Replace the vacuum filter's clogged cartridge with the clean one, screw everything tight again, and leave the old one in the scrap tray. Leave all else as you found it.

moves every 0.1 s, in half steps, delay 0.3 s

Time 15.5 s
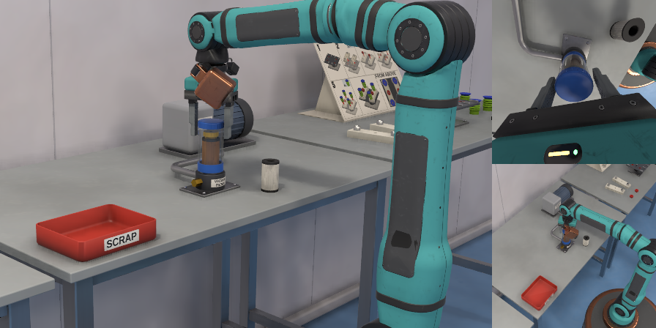C515 R482599697501600500586500450068

R502496498500640502500
R502496498500642502500
R502498500500642500500
R502498500502642500500
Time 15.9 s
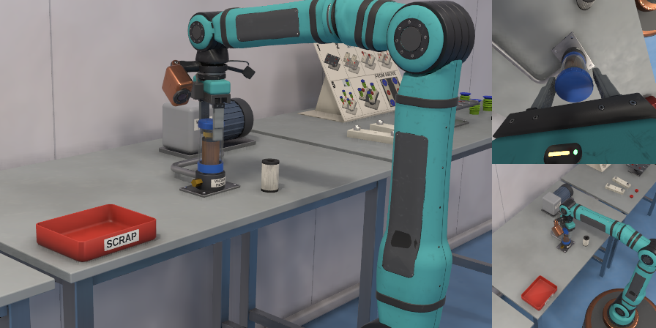C515 R482599697500600500522500402068

R502498500502640500500
R500498498502640500500
R502498498502640502500
R502498498500642502500
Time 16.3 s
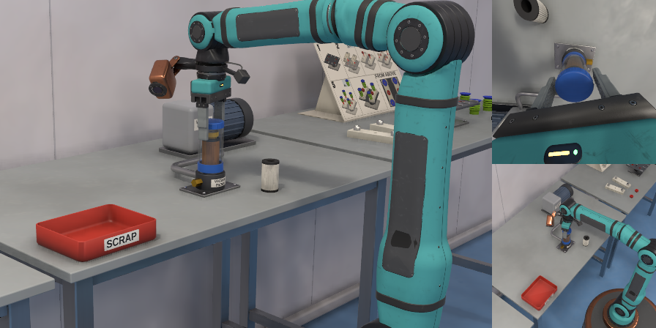C515 R482599697501600500443500418068

R502498498500642500500
R502498498500642500500
R500498500502640500500
R502498500502636500500
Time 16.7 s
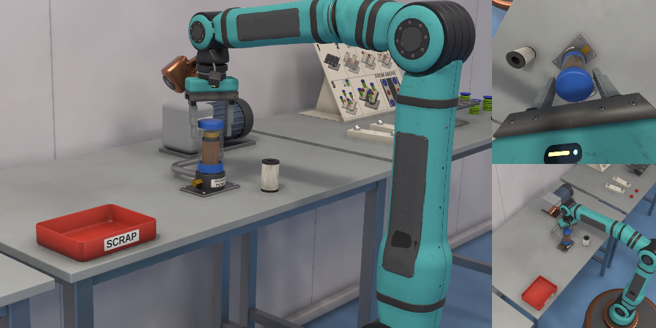C515 R483599697500600500401500487068

R502498498500616500500
R502498498500588500500
R500498498500552498500
R500498500500520498482
